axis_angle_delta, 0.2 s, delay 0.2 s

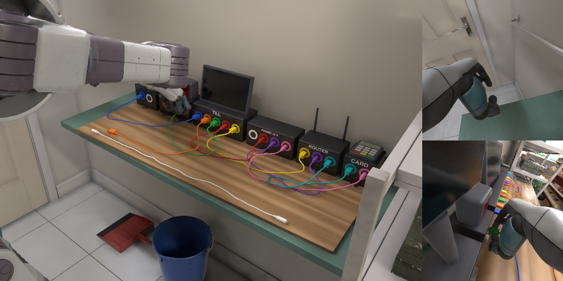R 744 125 54, 27 -2 -96, 2 -100 3, 4, tips 20 42 132, 26 77 136, 8 56 79. L 623 533 110, 27 5 -96, 12 -99 -2, 15, tips 24 -33 133, 26 -84 135, 9 -54 93. Base. Camera -224 -839 730, 66 55 -51, 64 -77 0

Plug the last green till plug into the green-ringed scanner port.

right position: -1.0 0.0 -0.1; rotation: -0.69 0.69 0.23 0.2; gripper: 1.1; thumb: 0.1 -0.6 0.0; index: -0.1 0.5 -0.1; middle: 0.0 -0.1 0.4
left position: 0.0 0.0 0.1; gripper: 1.5; thumb: 0.0 0.0 0.0; index: 0.0 0.0 0.0; middle: 0.0 0.0 0.0
base: 0.0 0.0 0.0
